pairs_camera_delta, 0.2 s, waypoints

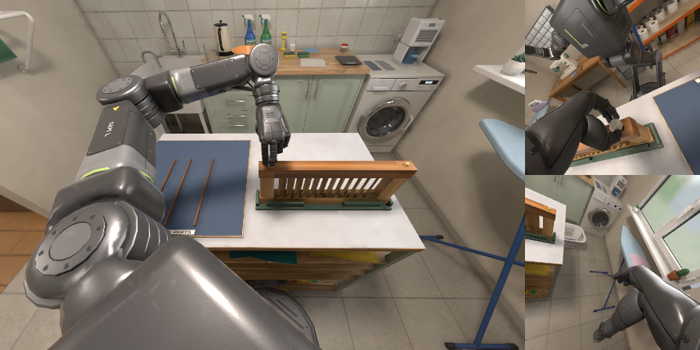R 543 199 107, 1 66 75, 59 -62 53, 96, tips 15 -12 123, 21 106 124, 4 106 125, -13 107 122, -28 104 102. L 13 -49 489, 4 66 75, -19 -73 66, 17, tips 15 -30 124, 23 -62 125, 6 -63 125, -10 -43 56, -22 -42 51. Base. Head 36 48. Camera 1411, -1 -66 -75

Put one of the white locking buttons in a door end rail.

R: position x=+0 y=+0 z=+0 thumb thumb_x=+0 thumb_y=+0 thumb_z=+0 | L: position x=+0 y=+11 z=+13 rotation rx=+0.3 ry=+0.4 rz=-0.4 grip=-14 thumb thumb_x=+1 thumb_y=-19 thumb_z=-6 index index_x=-2 index_y=+10 index_z=-3 middle middle_x=-1 middle_y=+10 middle_z=-4 ring ring_x=+0 ring_y=+0 ring_z=+0 little little_x=+0 little_y=+0 little_z=+0 | base forward=-1 left=+0 turn_left=+0.0 | head pan=+0.1 tilt=+0.0
